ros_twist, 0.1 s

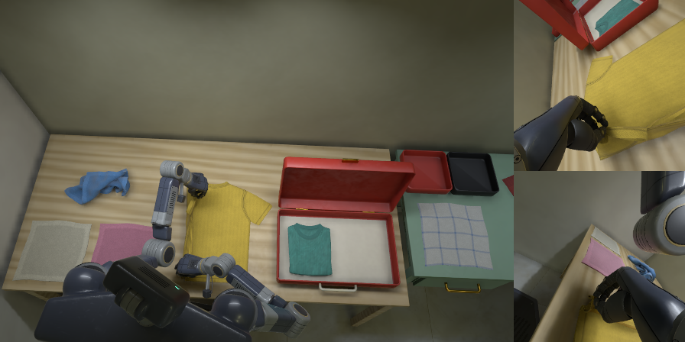R 253 28 828, -3 22 -97, 4 97 22, 0, tips 15 47 121, 20 59 125, 5 56 125, -13 53 122, -27 55 109. L 570 56 882, -4 23 -97, -33 91 23, 0, tips 18 -47 122, 26 -57 126, 4 -52 124, -12 -50 122, -28 -51 109. Base. Camera -91 -271 2450, 46 6 -89, 17 -99 3

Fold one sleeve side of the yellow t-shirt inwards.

right_twist: {linear: {x: 0.001, y: -0.028, z: -0.018}, angular: {x: 0.22, y: 0.03, z: 0.00}}
right_gripper: {position: 0.000}
right_thumb: {thumb_x: 0.000, thumb_y: 0.000, thumb_z: 0.000}
right_index: {index_x: 0.000, index_y: 0.000, index_z: 0.000}
right_middle: {middle_x: 0.000, middle_y: 0.000, middle_z: 0.000}
right_ring: {ring_x: 0.000, ring_y: 0.000, ring_z: 0.000}
right_little: {little_x: 0.000, little_y: 0.000, little_z: 0.000}
left_twist: {linear: {x: 0.017, y: -0.097, z: -0.060}, angular: {x: 0.24, y: 0.03, z: 0.00}}
left_gripper: {position: 0.000}
left_thumb: {thumb_x: 0.000, thumb_y: 0.000, thumb_z: 0.000}
left_index: {index_x: 0.000, index_y: 0.000, index_z: 0.000}
left_middle: {middle_x: 0.000, middle_y: 0.000, middle_z: 0.000}
left_ring: {ring_x: 0.000, ring_y: 0.009, ring_z: 0.000}
left_little: {little_x: 0.000, little_y: 0.000, little_z: 0.000}
cmd_vel: {linear: {x: 0.000, y: 0.000}, angular: {z: 0.00}}
